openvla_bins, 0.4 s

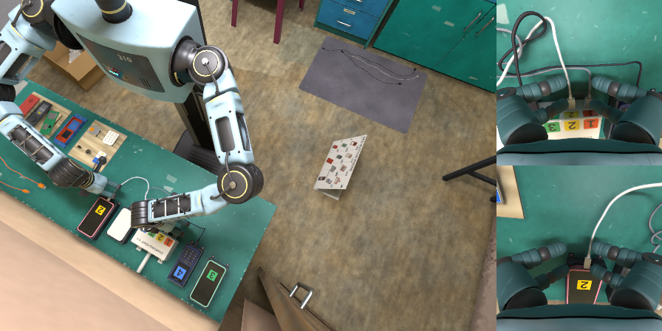R -520 84 959, 3 29 96, 93 35 -14, 28, tips 19 -22 109, 19 22 109, -19 22 109, -19 -22 109. L -260 201 918, 13 30 95, 87 42 -25, 28, tips 19 22 109, 19 -22 109, -19 -22 109, -19 22 109. Base. Camera 1774, -1 -32 -95

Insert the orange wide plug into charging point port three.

46 119 134 91 75 51 65 128 128 128 128 128 128 128 128 128 128 128 128 200 130 118 73 120 133 63 128 128 128 128 128 128 128 128 128 128 128 128 128 128 128
